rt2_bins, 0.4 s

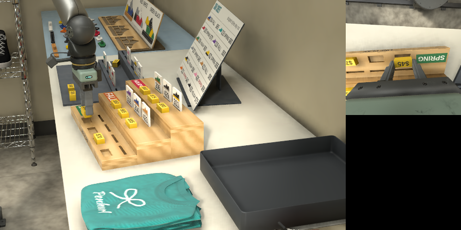R 502 -246 62, 0 0 -100, -14 99 0, 43. Base. Camera 403 -1795 612, 20 91 -35, 97 -23 -2

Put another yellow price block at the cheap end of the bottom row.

0 128 126 128 128 128 124 170 128 128 128
